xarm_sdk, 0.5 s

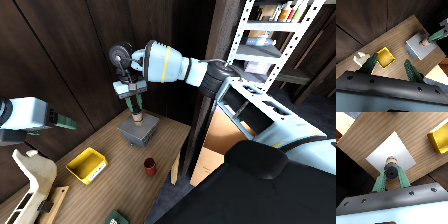R 581 -146 182, -1 1 -100, -3 100 1, 31. L 505 88 265, 51 -19 -84, -35 -94 0, 73. Base. Camera 180 -47 481, 64 -43 -64, -56 -83 0
right.set_servo_cartesian([581.4, -146.0, 181.6, 179.4, -0.3, -178.0])
right.set_gripper_position(240)
left.set_servo_cartesian([504.6, 87.5, 265.2, -179.8, -32.7, -20.9])
left.set_gripper_position(564)
base.move(0.0, 0.0, 0.0)

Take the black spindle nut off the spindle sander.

right.set_servo_cartesian([581.4, -146.5, 186.7, 179.7, 0.0, -153.5])
right.set_gripper_position(0)
left.set_servo_cartesian([504.4, 87.2, 265.0, -179.8, -32.7, -20.9])
base.move(0.0, -0.1, 0.0)
